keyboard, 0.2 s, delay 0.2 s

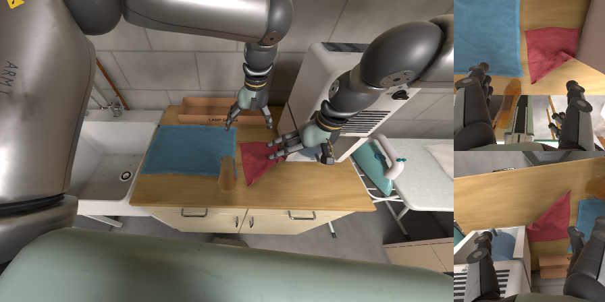R 236 394 275, 0 100 8, -100 0 6, 126, tips 0 -76 145, 23 102 130, 0 74 147, -23 102 130. L 77 378 396, 0 100 0, 100 0 -10, 126, tips 0 76 145, 23 -74 147, 0 -74 147, -23 -74 147. Base. Head 6 54. Camera 597, 0 81 59, 100 0 0

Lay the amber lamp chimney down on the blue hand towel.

R> x12 thumb 0 7 0 middle 0 -7 0 L> a18 r8 s24 k2 x11 thumb 0 -7 0 index 0 7 0 middle 0 7 0 ring 0 7 0
